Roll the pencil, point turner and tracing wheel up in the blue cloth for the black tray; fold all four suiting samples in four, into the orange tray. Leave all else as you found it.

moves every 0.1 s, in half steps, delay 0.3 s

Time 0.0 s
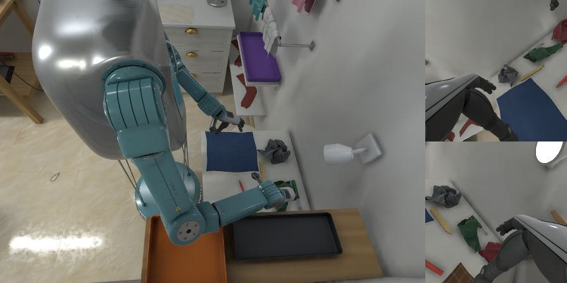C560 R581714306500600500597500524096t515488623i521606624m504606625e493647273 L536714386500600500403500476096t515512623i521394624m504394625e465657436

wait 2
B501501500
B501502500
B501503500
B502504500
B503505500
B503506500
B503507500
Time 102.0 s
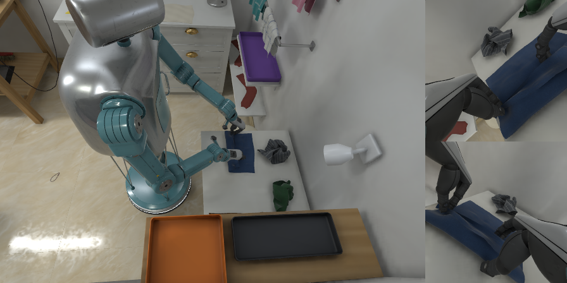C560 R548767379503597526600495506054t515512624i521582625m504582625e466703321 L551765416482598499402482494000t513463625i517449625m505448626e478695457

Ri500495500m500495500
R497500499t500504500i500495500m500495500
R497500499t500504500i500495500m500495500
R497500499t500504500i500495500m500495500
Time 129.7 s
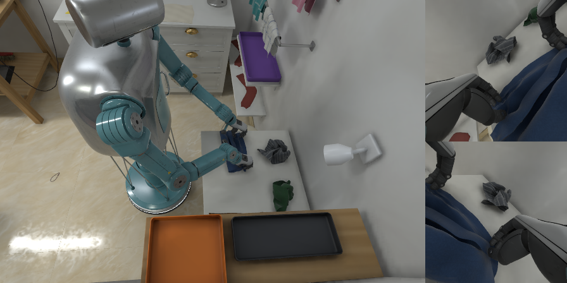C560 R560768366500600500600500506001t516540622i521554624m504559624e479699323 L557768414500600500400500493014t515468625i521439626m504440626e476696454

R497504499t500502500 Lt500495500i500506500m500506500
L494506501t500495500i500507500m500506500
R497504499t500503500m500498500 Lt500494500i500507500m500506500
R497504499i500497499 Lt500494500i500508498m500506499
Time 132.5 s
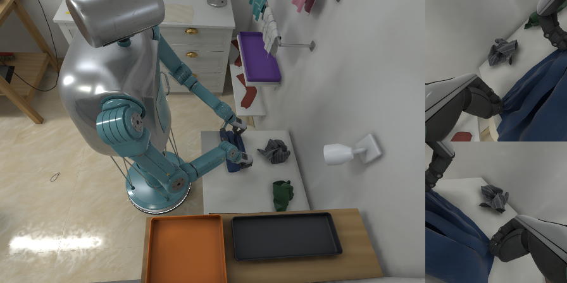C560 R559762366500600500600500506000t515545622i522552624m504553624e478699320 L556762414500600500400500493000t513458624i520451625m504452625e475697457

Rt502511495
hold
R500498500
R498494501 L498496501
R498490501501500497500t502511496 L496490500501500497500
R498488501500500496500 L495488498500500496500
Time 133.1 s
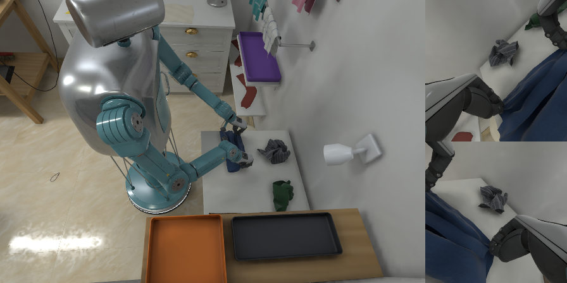C560 R559762366500600500600500506000t515545622i520552625m504553624e478699320 L556762414500600500400500493000t513458624i520451625m504452625e475697457

R497486499500500496500 L495488498500500496500
R497486499 L494488501500500496500
R498486501500500496500m501496498 L494488501
R496486502 L495488498501500497500
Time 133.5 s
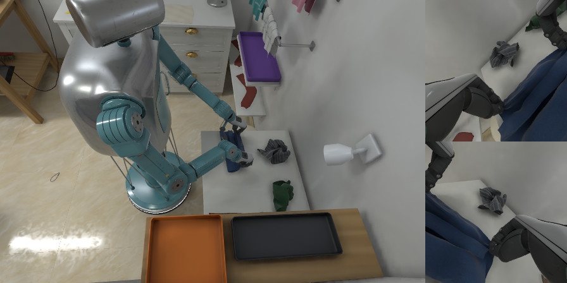C560 R559760366502600500600498506000t515545622i520552625m504553624e477699319 L555760414502600500400502494000t513458624i520451625m504452625e474697458

R496486502500500496500 L495486498500500496500
R497488499 L493488499500500496500
R497488499500500496500 L494488501500500496500
R498492501t502512495
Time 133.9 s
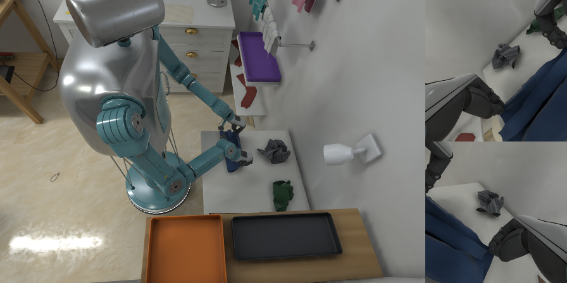C560 R558756366505600500600495506000t515545622i520552625m505553624e475700318 L554757414505600501400505494000t513458624i520451625m504452625e472698460

R500496500
L500500500
hold
hold
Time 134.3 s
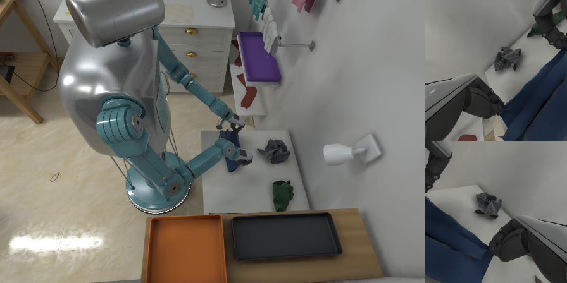C560 R558754366507600500600493506000t515545622i520552625m505553624e474700317 L553755414507600501400507494000t513458624i520451625m504452625e471698460

R498496501 L500498500
R498492501 L497494499
R497490499501500497500 L496490500501500497500
R497488499 L496488500500500496500
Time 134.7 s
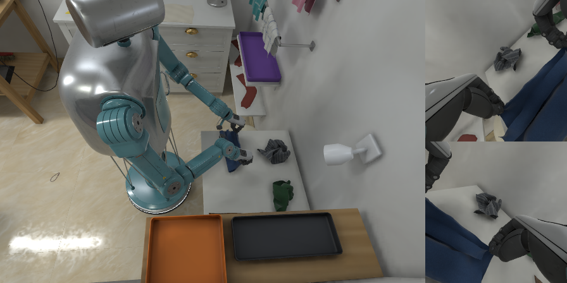C560 R558754366507600500600493506000t515545622i520552625m505553624e474700317 L553755414507600501400507494000t513458624i520451625m504452625e471698460

R496488500499500498500 L496488500
R496488500499500498500 L497488499501500497500
R496490500500500496500 L497490499501500497500
R497490499 L496490500
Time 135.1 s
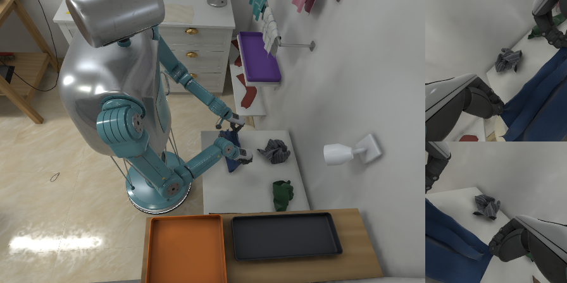C560 R557751366509600501599491506000t515545622i520552625m505553624e474700316 L552752414509600501401509494000t513458624i520451625m504452625e470699461

R498488501 L496488500499500498500
R496488502499500498500 L496488502500500496500
R496488500500500496500 L496490502
R496488500 L496490500
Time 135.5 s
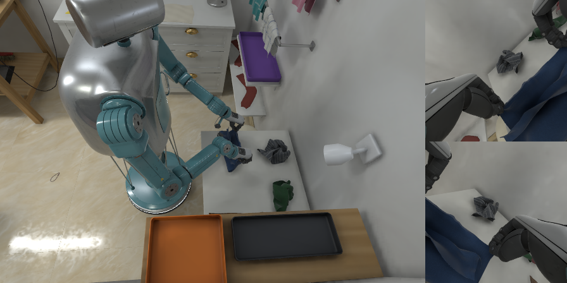C560 R557749366511599501599489506000t515545622i520552625m505553624e472700315 L552750414511599501401511494000t513458624i520451625m504452625e469699462

R497488499 L497490499501500497500
R497488499499500498500 L497490499
R497492499 L496492500499500498500
hold
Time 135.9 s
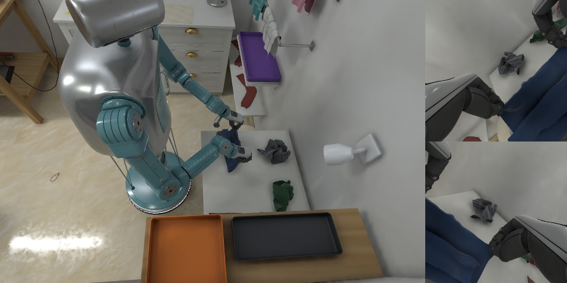C560 R556747366513599501599487506000t515545622i520552625m505553624e471700315 L551748414513599501401513494000t513458624i520451625m504452625e468699463

L500498500
hold
hold
hold
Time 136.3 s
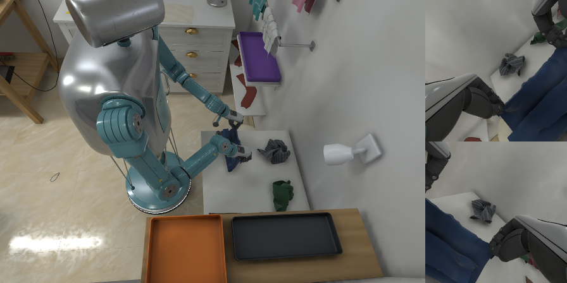C560 R556746366513599501599487506000t515545622i520552625m505553624e471700314 L551747414514599501401514494000t513458624i520451625m504452625e467699463

R500494500e506496493 L502496499
R503490501 L504490500
R503488501 L504486500e509494505
R501490502 L503488501e509496505
R502488499 L503488501e506498504
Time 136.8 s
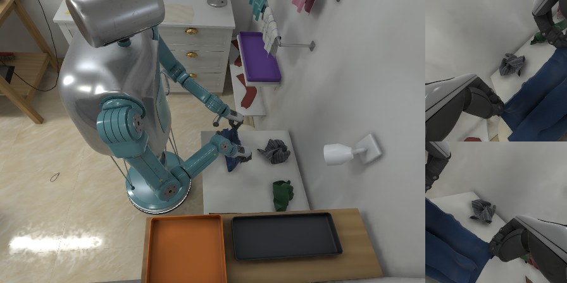C560 R556745366514599501599486506000t515545622i520552625m505553624e472700313 L551746414514599501401514494000t513458624i520451625m504452625e467699463

R502488499 L504488500
R504486500 L504486500
R503488501 L504488500
R503488501 L504488500
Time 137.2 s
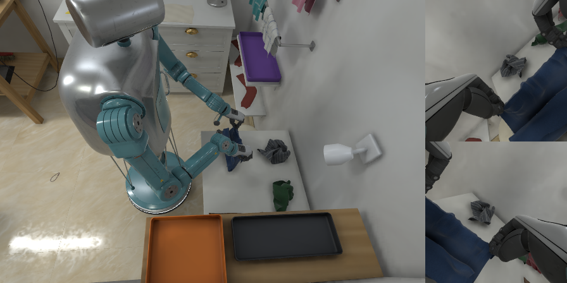C560 R556743366513599501599487506000t515545622i520552625m505553624e473700313 L552744414514599501401514494000t513458624i520451625m504452625e469699464

R502488499 L504488500
R502488499 L504488500
R502490499 L503488501
R503494501
